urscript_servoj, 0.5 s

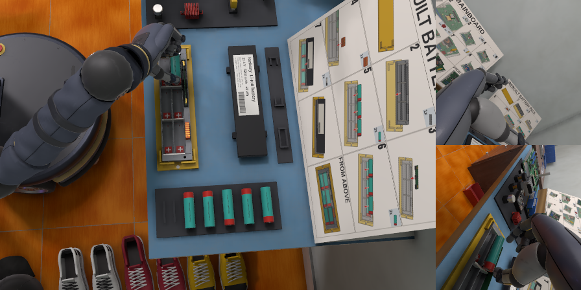R joints 22 25 -10 117 58 -86 -70, 517 -155 49, 55 2 -83, -4 100 0, 31, tips 15 14 125, 15 77 125, 6 44 74, -10 40 66, -21 39 60. L joints 49 42 -40 140 13 -63 145, 503 59 348, 46 -89 7, -89 -46 3, 96, tips 15 12 123, 21 -106 124, 4 -106 125, -13 -107 122, -28 -104 102. Torso joints 603. Base. Camera 538 -544 808, 7 28 -96, 100 -3 7
servoj([0.3758, 0.4338, -0.1742, 2.0492, 1.0167, -1.5092, -1.2278]) # right
rq_move(173) # right
set_thumb([0.015, 0.014, 0.125]) # right
set_index([0.015, 0.077, 0.125]) # right
set_middle([0.006, 0.044, 0.074]) # right
set_ring([-0.010, 0.040, 0.066]) # right
set_little([-0.021, 0.039, 0.060]) # right
servoj([0.8565, 0.7255, -0.6914, 2.4502, 0.2187, -1.0970, 2.5276]) # left
rq_move(0) # left
set_thumb([0.015, 0.012, 0.123]) # left
set_index([0.021, -0.106, 0.124]) # left
set_middle([0.004, -0.106, 0.125]) # left
set_ring([-0.013, -0.107, 0.122]) # left
set_little([-0.028, -0.104, 0.102]) # left
set_torso([0.603])
set_base([0.000, 0.000, 0.0000])

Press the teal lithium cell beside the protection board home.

servoj([0.3734, 0.4342, -0.1798, 2.0444, 1.0127, -1.5082, -1.2283]) # right
rq_move(214) # right
set_thumb([0.016, 0.029, 0.122]) # right
set_index([0.016, 0.062, 0.123]) # right
set_middle([0.006, 0.043, 0.072]) # right
set_ring([-0.010, 0.040, 0.065]) # right
set_little([-0.021, 0.039, 0.059]) # right
set_base([0.000, 0.000, -0.0002])
